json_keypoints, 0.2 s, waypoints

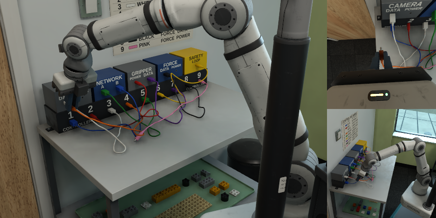R 460 474 151, 38 18 -91, 41 -91 0, 11. Camera -541 491 574, 87 -26 -42, -29 -96 -2
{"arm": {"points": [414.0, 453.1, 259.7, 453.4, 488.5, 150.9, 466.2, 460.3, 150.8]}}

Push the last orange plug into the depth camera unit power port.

{"arm": {"points": [460.4, 440.0, 259.6, 504.4, 469.4, 151.5, 512.3, 450.5, 151.5]}}
